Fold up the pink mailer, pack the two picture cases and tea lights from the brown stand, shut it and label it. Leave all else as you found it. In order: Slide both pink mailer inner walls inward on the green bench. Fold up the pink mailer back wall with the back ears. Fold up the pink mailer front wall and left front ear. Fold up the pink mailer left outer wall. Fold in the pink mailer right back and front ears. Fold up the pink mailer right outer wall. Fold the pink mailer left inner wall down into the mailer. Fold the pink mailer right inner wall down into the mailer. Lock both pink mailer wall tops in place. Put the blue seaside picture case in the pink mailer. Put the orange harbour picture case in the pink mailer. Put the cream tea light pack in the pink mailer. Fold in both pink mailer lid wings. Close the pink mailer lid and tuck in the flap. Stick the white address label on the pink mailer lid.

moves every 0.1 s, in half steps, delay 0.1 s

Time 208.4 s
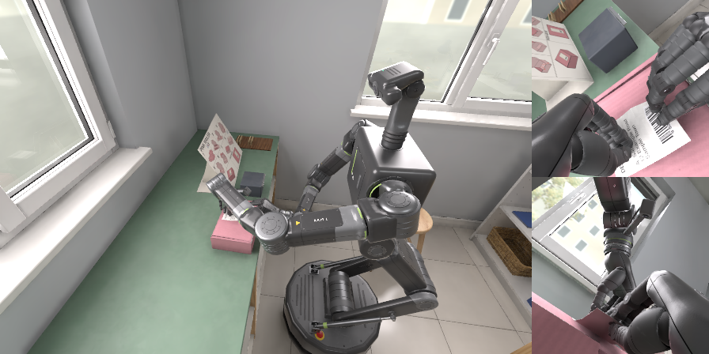C538 R487690438408536518465407504000t515540624i521551626m504551625r488545621l472549610e575684499 L469693440498599483488483402000t514459624i521450626m505450625r487449622l472447609e512635365

hold
Li500499500
hold
Lt501496498i501499500
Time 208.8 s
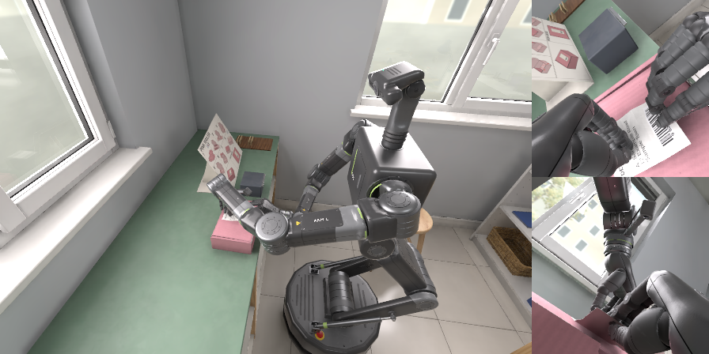C538 R487690438408536518465407504000t515540624i521551626m504551625r487546621l472549610e575684499 L469693440498599484488484402000t514460624i521452625m505450625r487449622l472447609e512636365

Li501499500
Rt501509497i500493498m500497499
R502494498t500503499i500498499m500499499 Li500498501
R502490498t500499500i500501500m500501500r500501500l500501500 L506514492
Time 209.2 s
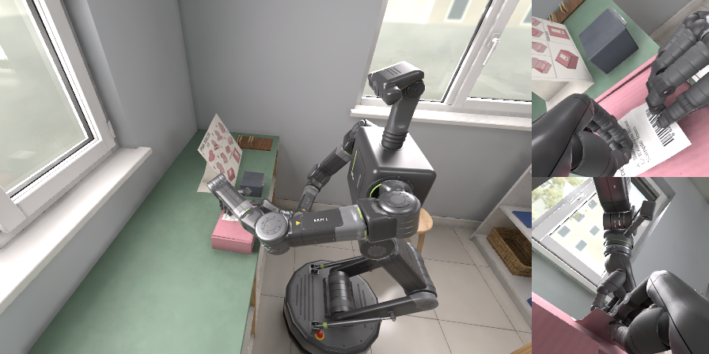C538 R487690438408536518465407504000t515540624i521551626m504551625r487546621l472549610e575684499 L469693440498599484488484402000t514460624i521451624m505450625r487449622l472447609e512636365

R504488498t500499500m500502500l500502500 L512510490
R504488498t500499499i500503500m500503500r500502500l500503500 L518504489
R504488500t500499499i500503500m500503500r500503500l500503500 L522500489498502500500t500497499i501498500
R504488500t500496499i500508500m500507500r500506500l499507500 L526500493e501496478
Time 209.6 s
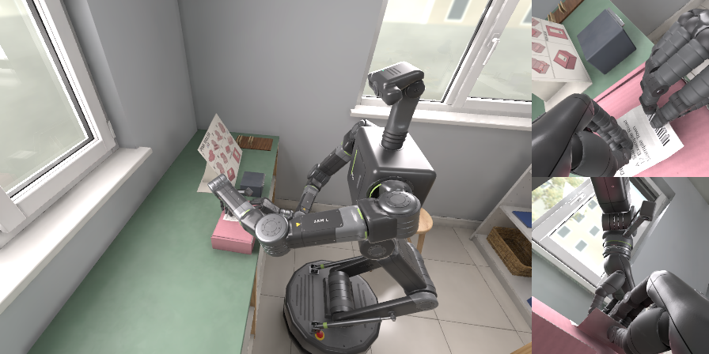C538 R487689438408536518465407504001t516536624i521552626m504553625r487548621l472551610e575684499 L471693439498599483488483402000t514460624i521451625m505451625r487449622l472447609e513636363

R504490500t499489500i500514500m500512500r499519502l500512500 L528502495
R504490500t499484500i500514500m500512500r500520500l500515500 L526506495
Rt499485500i500510500m500510500l500511500 L518512495
Rt499488499l501508500 L510516496
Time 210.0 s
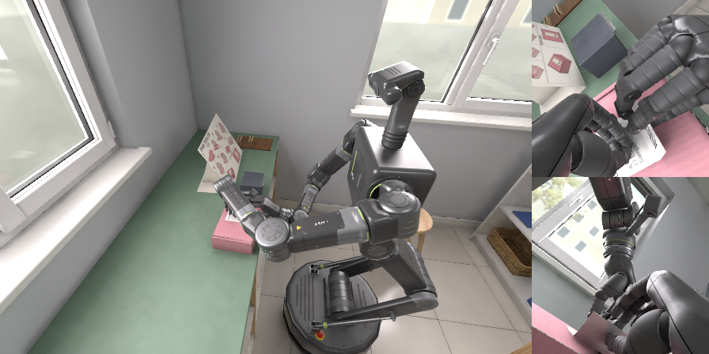C538 R488687438408536518465407504024t515526624i521565625m504564625r487564622l472563610e575683499 L476694438498599483488483402000t514460623i522451624m505450625r487449622l472447609e513636359

Rl500505500 L506516498t501497499
R500500500t499495500
Rt499498500
Rt499499501
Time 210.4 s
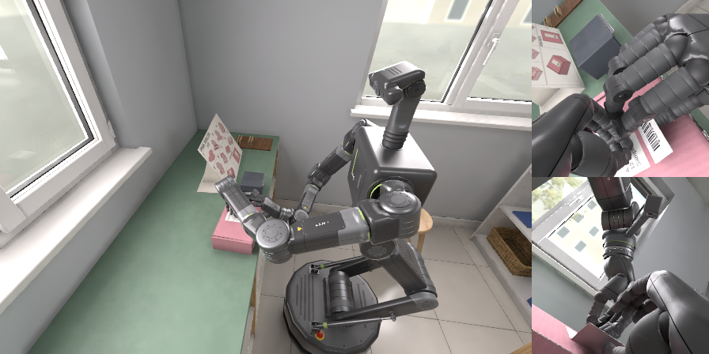C538 R488687438408536518465407504039t515516623i521569625m504570625r487570621l473572610e575683499 L477694439497599484488483402000t514461624i522452624m505452624r487449622l472447609e513636359

R508498500t499501501
R516498497t499502501 Lt500496499
R522496495t499504501
R526494495t499506500 Lt500497499i501496502
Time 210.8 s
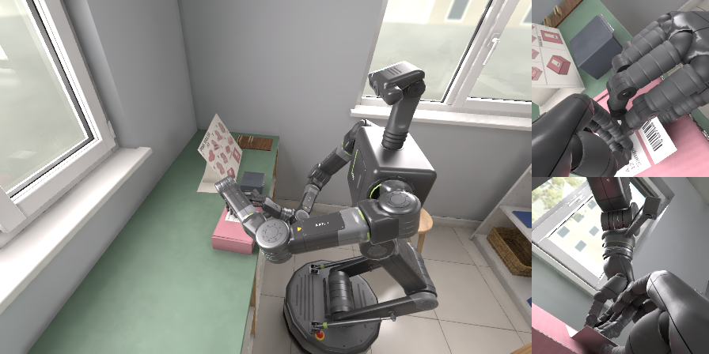C538 R489687438408536519464407504041t516514624i521569625m504570625r487570621l472572610e576684499 L477694439498599484488483402000t514461624i522453624m505452624r487449622l472447609e513636359

R530494495t499508500
R530494493t498508499
R528492493t499508499
R522496497
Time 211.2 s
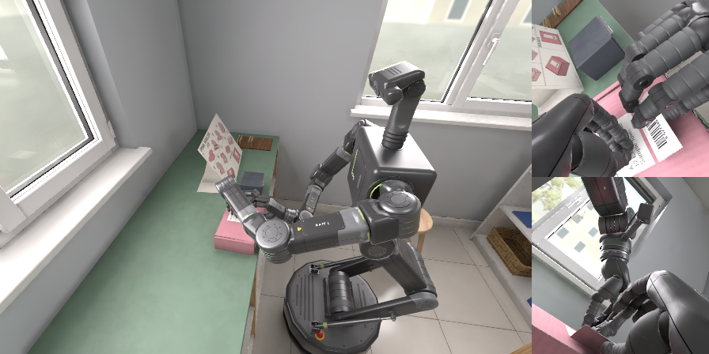C538 R494686437408535519465406504035t515520625i521569625m504570625r487570621l472572610e578684500 L477694439498599483487483402000t513461624i522453624m505452624r487449622l472447609e513636359

R510500498t501502500
R502500498
hold
hold
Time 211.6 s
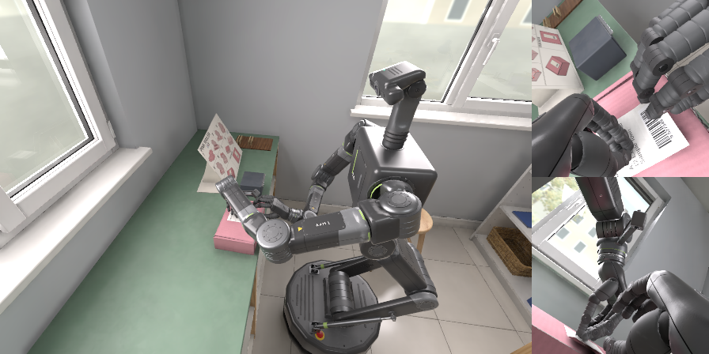C538 R497686436408535518465407504031t515524625i521569625m504570625r487570621l472572610e580685500 L477694439498599483487483402000t513461624i522453624m505452624r487449622l472447609e513636359

hold
hold
R496500500
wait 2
R498500500 Li501495502
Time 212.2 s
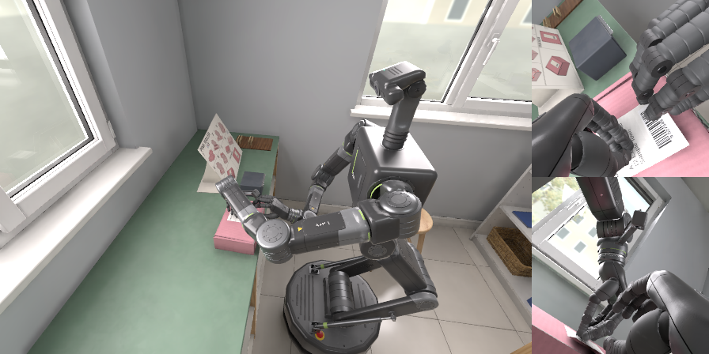C538 R497686436408535518465407504031t515524625i521569625m504570625r487570621l472572610e580685500 L477694439498599483487483402000t513461624i522453624m505452624r487449622l472447609e513636359

hold
R502496506t500497500i500503500m500503500r500503500l500503500 L500514494t500498499r500499500
R519478527t500492500i500508500m500508500r500508500l500508500e507490534 L506512494t500504500i502488503m499492502r500493501l499494501
R532460555t500487500i500513500m500513500r500513500l500513500e518480561 L514512491t500517501i502475504m499479503r500484501l498485501
R529456579t500487500i500513500m500512500r500513500l500512500e525470581 L520510491498502500500t500525500i503469503m500475503r500473501l499478500
R520466595m500508500e529462589 L526508495i503469503m500474501r499479499l500484500
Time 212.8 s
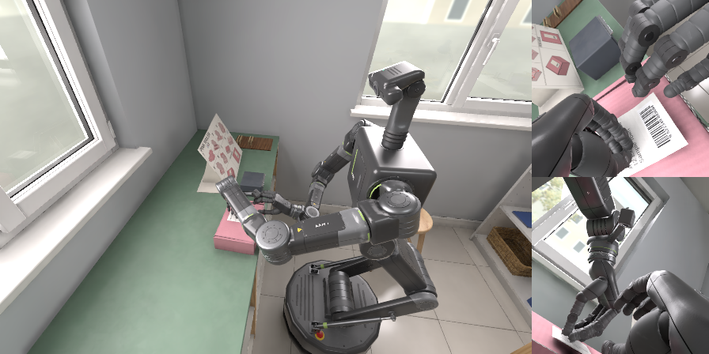C538 R500682442408536518465407504046t515517625i521577626m504578625r487578621l472581610e581683506 L478694438497599483488483402003t513466624i522450624m504447624r487443622l471441610e513636357

R512474602e529454589 L526510497498504498500t501511499i500476500m500479500r500485499l501490499
R506474604e531444587 L526512497t501503500i499476499m500484500r501493498l501493499
R506474602l500501499e533438583 L532512495i499478499m500488500r501499500l501495499
R506474594e533438573 L540512492i498482500m500490501
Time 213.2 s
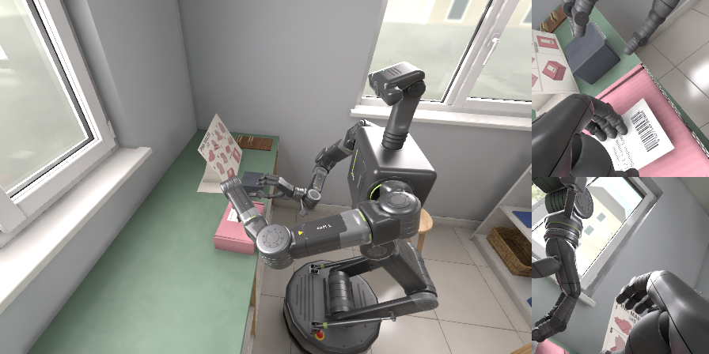C538 R503676463408536518464407504063t515508625i521586626m504585625r487586621l472588610e588673526 L482693437497599484486483402045t514486624i522428624m504424623r487420621l472423610e513636354

R506484558l500501500e520460543 L546514490t501499500i499487500m500493501
R503492520 L548514488i500492501m500497502
Rl500499500 L545508486i500495501m501499502
Rl500499500 L540500486t500499501i500499502m501501503
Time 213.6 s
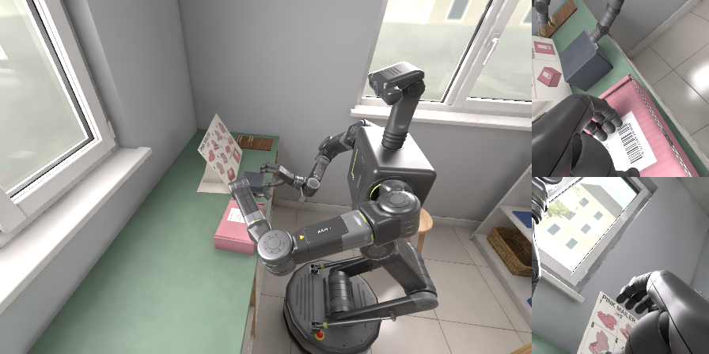C538 R504672476408536518464407504063t515508625i521586626m504585625r487586621l472589609e592664536 L490693436497599485486484402056t514486624i519414624m504416624r488421622l472420609e514637349

L524476489t500499501i501503502m501502502
L503450486500498500500i501506501m500503501
L477430463506488500500i502508500m500504499e500464458
L458432438510478500500i502507500m500504499
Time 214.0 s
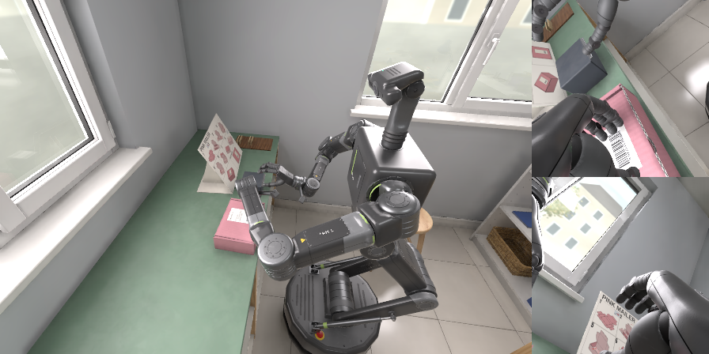C538 R504672476408536518465407504063t515508625i521586626m504585625r487586621l472588609e592664536 L495690434497599483486483402054t515485625i519414626m505418626r488421622l472420609e514635345

L445434422514474499500i501505500m500503499
L445440418516472499500
L445440418516472499500
L449446426514474499500
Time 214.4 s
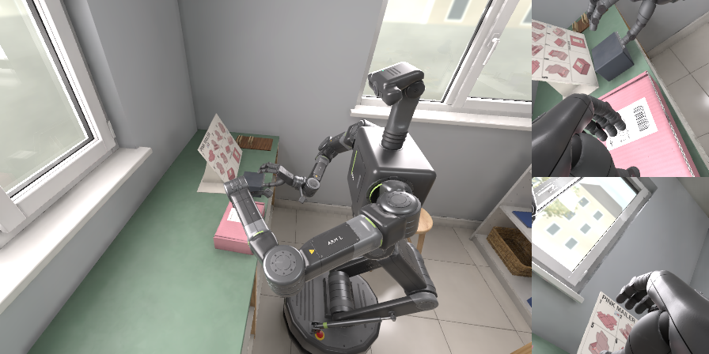C538 R504672476408536518465407504063t515508625i521586626m504585625r487586621l472588609e592664536 L484674420499600493504493400047t515485625i521422626m504422625r488421622l472420609e518630330

L468466453508484500500
L489488482
L500498498500500500500
hold
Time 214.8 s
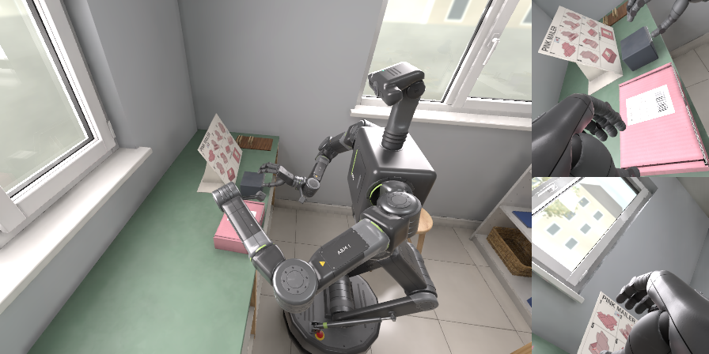C538 R504672476408536518465407504063t515508625i521586626m504585625r487586621l472588609e592664536 L477667409500600500516500401047t515485625i521422626m504422625r488421622l472420609e522628322

hold
hold
L502500500
R504498498 L502500502
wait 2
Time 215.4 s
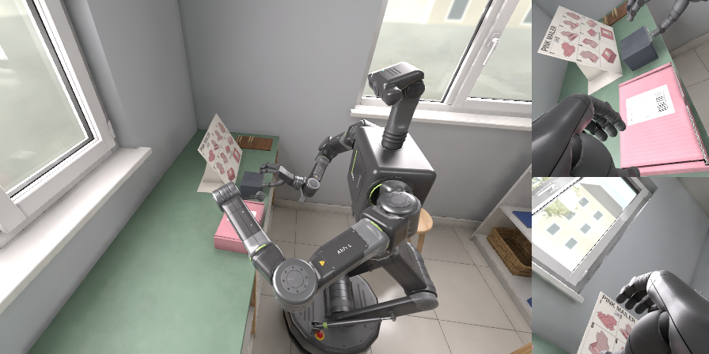C538 R504672476408536518465407504063t515508625i521586626m504585625r487586621l472588609e592664536 L477667410500600500516500401047t515485625i521422626m504422625r488421622l472420609e522628323

hold
hold
hold
hold
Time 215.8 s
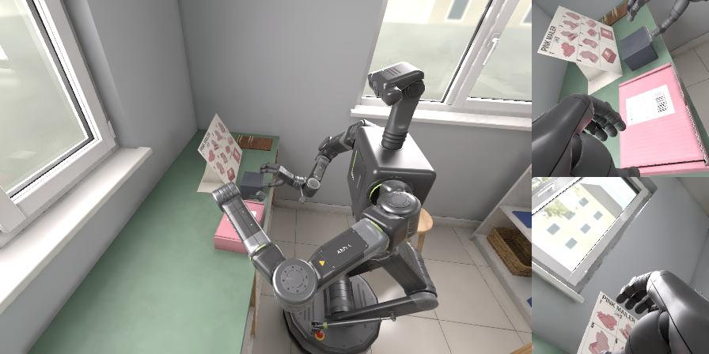C538 R504672476408536518465407504063t515508625i521586626m504585625r487586621l472588609e592664536 L477667410500600500516500401047t515485625i521422626m504422625r488421622l472420609e522628323

hold
hold
hold
hold
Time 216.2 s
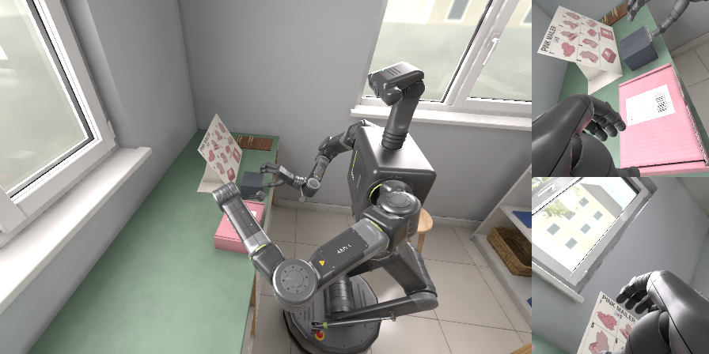C538 R504672476408536518465407504063t515508625i521586626m504585625r487586621l472588609e592664536 L477667410500600500516500401047t515485625i521422626m504422625r488421622l472420609e522628323

done
